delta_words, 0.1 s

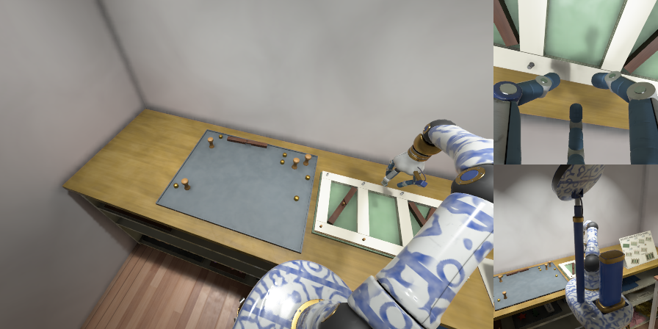R 558 658 456, 0 100 2, -81 -1 58, 44, tips 0 -30 146, 26 15 146, -26 15 146. Base. Camera 773, 0 78 63, 100 0 0

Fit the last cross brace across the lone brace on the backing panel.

R left 25 up 4 away 25 cw 9 tipleft 1 open 1t500500500i500500500m500500500 B500500500
